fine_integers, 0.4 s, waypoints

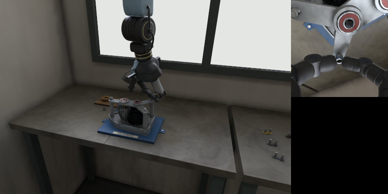R 616 236 125, 28 6 -96, 3 100 7, 7, tips 0 -17 158, 30 111 168, 0 14 160, -30 110 168. Camera 147 -300 463, 57 70 -43, 78 -63 1
61601,23576,12467,638,28583,936,696,0,-1653,15780,3034,11051,16819,0,1372,15971,-3034,11015,16843

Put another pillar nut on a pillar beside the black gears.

61592,23511,12394,623,28588,919,1657,0,-2095,15785,3034,11040,16828,0,1930,15977,-3034,11022,16843
